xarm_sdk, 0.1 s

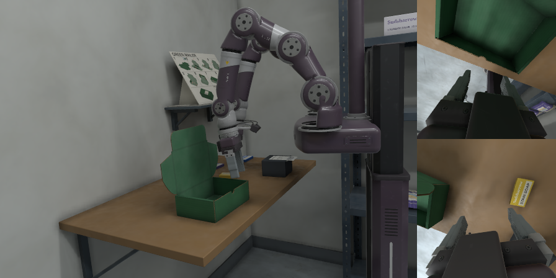R 420 -97 122, 11 14 -98, 32 -94 -10, 94. L 331 199 136, -16 0 -99, 0 -100 0, 70. Base. Camera 38 1282 433, 33 -93 -16, -94 -33 -8
right.set_servo_cartesian([419.6, -96.6, 121.7, -174.4, -8.4, 17.6])
right.set_gripper_position(850)
left.set_servo_cartesian([330.7, 198.8, 135.7, -180.0, 9.4, 0.0])
left.set_gripper_position(634)
base.move(0.0, 0.0, 0.0)

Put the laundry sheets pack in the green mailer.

right.set_servo_cartesian([465.2, -125.0, 119.3, -174.1, -14.6, 22.0])
left.set_servo_cartesian([330.9, 199.0, 135.6, -179.8, 9.4, 0.0])
base.move(0.0, -0.2, 0.0)
